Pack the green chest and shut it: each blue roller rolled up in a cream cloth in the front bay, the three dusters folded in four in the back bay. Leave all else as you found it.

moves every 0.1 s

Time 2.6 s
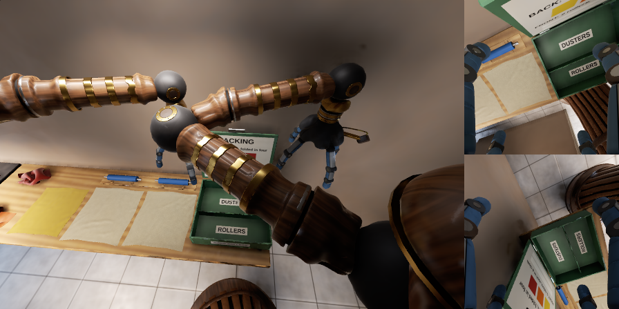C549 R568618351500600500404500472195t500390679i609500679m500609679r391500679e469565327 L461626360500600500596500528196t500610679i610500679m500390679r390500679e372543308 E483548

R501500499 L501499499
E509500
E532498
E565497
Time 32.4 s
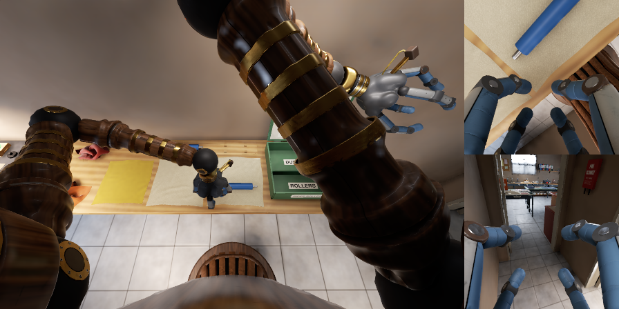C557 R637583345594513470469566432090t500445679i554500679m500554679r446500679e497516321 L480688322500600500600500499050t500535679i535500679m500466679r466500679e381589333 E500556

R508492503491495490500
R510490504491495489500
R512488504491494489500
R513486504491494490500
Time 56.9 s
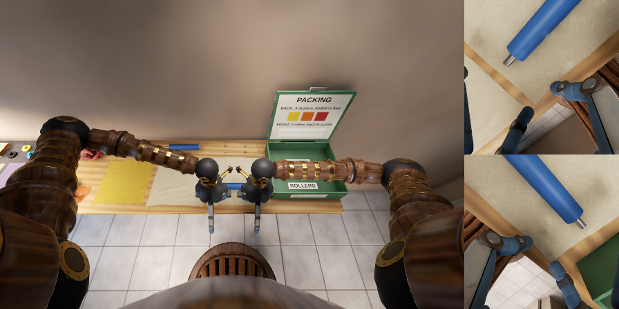C557 R527702322500600500600500499044t500468679i646500658m500531679r354500657e630619308 L480703323500600500600500499044t500532679i645500659m500468679r354500657e382596331 E500556

R503513499 L502512500
R503512499e500505495 L502512500
R501510499 L502511499
R501508499 L501509499
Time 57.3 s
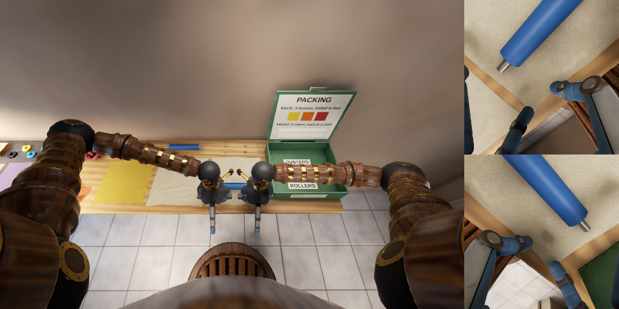C557 R528708322500600500600500499044t500468679i646500658m500531679r354500657e630621307 L481708323500600500600500499044t500532679i644500660m500468679r354500657e384600331 E500556

R501506499 L500506500i503500497
R500505499 L500505499
R499504499 L500504498
R500503499 L500504499
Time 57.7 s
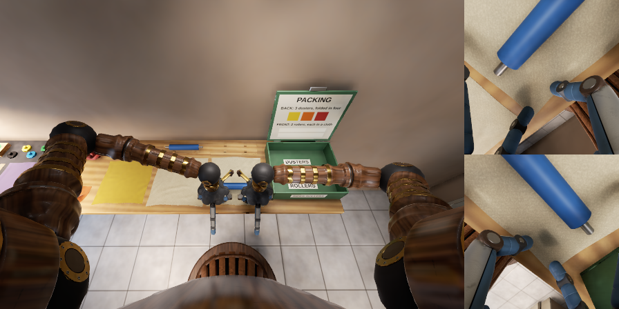C557 R528710322500600500600500499044t500468679i646500658m500531679r354500657e629622306 L481710323500600500600500499044t500532679i644500660m500468679r354500657e385601331 E500556

R500503499 L500503499
R500502499 L500502499
R500501499 L500501499
hold
L499501499
hold
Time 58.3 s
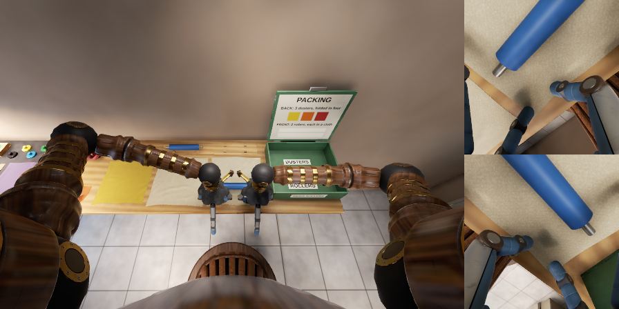C557 R528711322500600500600500499044t500468679i646500658m500531679r354500657e629622306 L481711323500600500600500499044t500532679i644500660m500469679r354500657e385602331 E500556

hold
R500501499t500501500 L500502499i502500498m500501500
R500502499t500506498i498500502m500492497r502500502 Lt500495498i501500499m500507497r502500502
Rt500513494i495500504m500483492r507500506 Lt500488495i498500502m500517492r505500505
Rt500519490i493500506m500474486 L499502499t500482491i495500504m500525487r507500506
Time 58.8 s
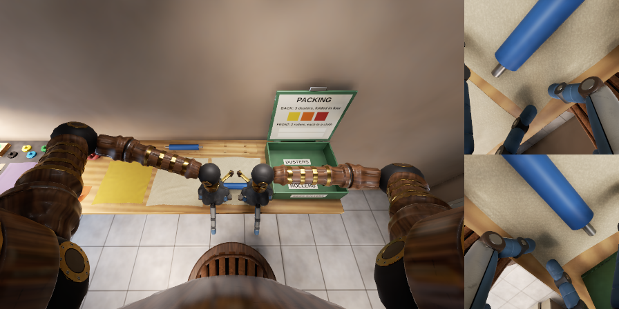C557 R528711322500600500600500499024t500477675i643500661m500520674r358500661e629622306 L481711323500600500600500499025t500524676i642500662m500480674r357500660e385602331 E500556

Rt500516492i492500506m500478488r508500506 Lt500484492i492500506m500522488r508500507
Rt500507497i492500506m500489495r508500506 Lt500492496i492500506m500512494r508500506
Rt500485508i506500494m500519511r493500494 Lt500514508i510500492m500482511r494500495
Rt500489507i506500495m500515510r494500495 Lt500511507i513500490m500485510r494500495
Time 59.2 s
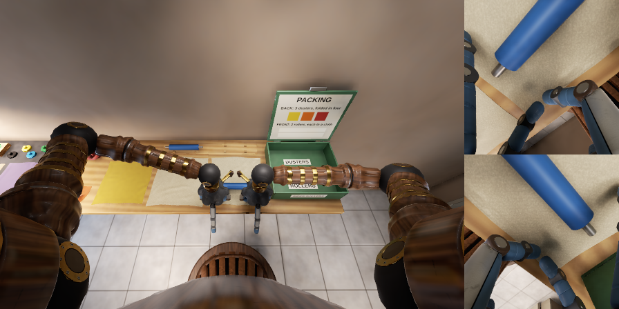C557 R528712322500600500600500499015t500480675i639500663m500514672r360500663e629622306 L481712323500600500600500499015t500520675i636500666m500486672r360500663e385602330 E500556

Rt500490506i509500493m500517510r491500493 Lt500510507i514500489m500483511r491500492
Rt500499502 Lt500503503i505500496m500493504
Rt500500501m500504503 Lt500502502i503500497
Rt500499500m500503502 Lt500503501m500496502
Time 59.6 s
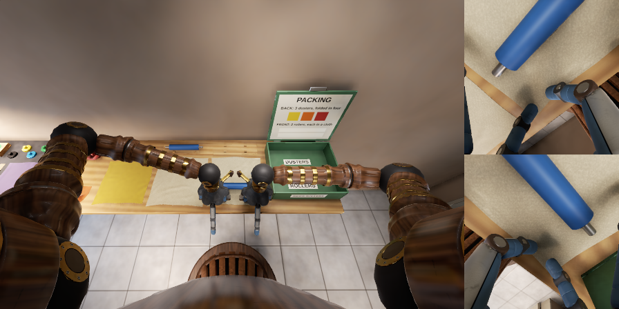C557 R528711322500600500600500499025t500478677i646500658m500523677r354500658e629622306 L481711323500600500600500499024t500522677i644500659m500478677r354500657e385602331 E500556

Rm500503502 Lt500503500m500496502
Rt500498500m500504502 Lt500503500m500495503
Rt500501500m500499500 Lt500500501m500499500r501500501
Rt500508497i497500502m500489495r503500502 Lt500493498i496500504m500508496r504500504
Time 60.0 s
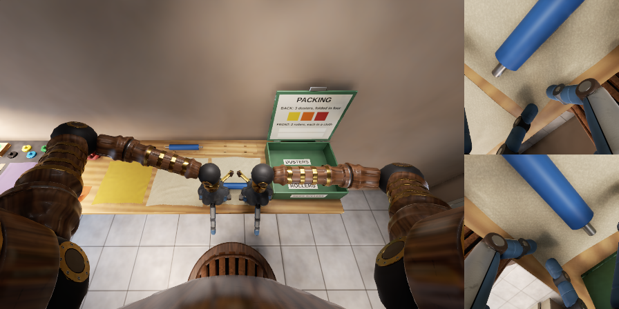C557 R528711322500600500600500499026t500477677i646500658m500522677r354500658e629622306 L481711323500600500600500499026t500523677i646500657m500478677r354500658e385602331 E500556

Rt500514493i494500505m500480488r506500505 Lt500487494i493500506m500517490r507500506
Rt500516492i492500506m500477486r508500506 Lt500484492i493500506m500523487r508500506
Rt500509495i492500506m500487492r508500506 Lt500491495i492500506m500514492r508500506
Rt500488508i505500495m500516511r495500495 Lt500511507i506500495m500486510r494500495
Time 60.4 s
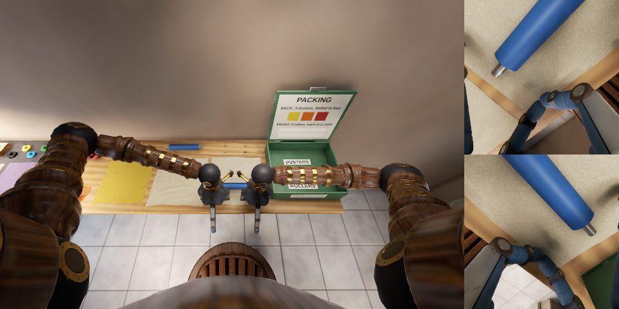C557 R528712322500600500600500499000t500489671i637500665m500505668r363500665e629622306 L481712323500600500600500499000t500510672i638500664m500495669r363500665e385602330 E500556

Rt500490506i507500494m500513509r493500494 Lt500509506i506500495m500488508r493500495
Rt500499501i501500499m500502503r499500499 Lt500501501i499500500m500498502r500500501
Rt500497502i504500497m500507504r496500497 Lt500505503i503500497m500493503r497500497
Rm500506503 Lt500506503
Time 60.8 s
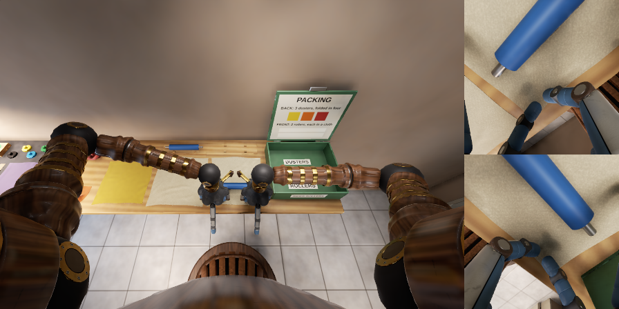C557 R528712322500600500600500499013t500483676i644500659m500516676r356500659e629622306 L481711323500600500600500499013t500517676i642500660m500484676r358500661e385602330 E500556

Lt500506503
Rm500506502 Lt500506503
Rt500495502m500505502 Lt500505503m500496502
Rt500499501m500500501 Lt500501501m501500500
Rt500504499i496500504m500494498r504500504 Lt500495498i495500504m500509496r505500504
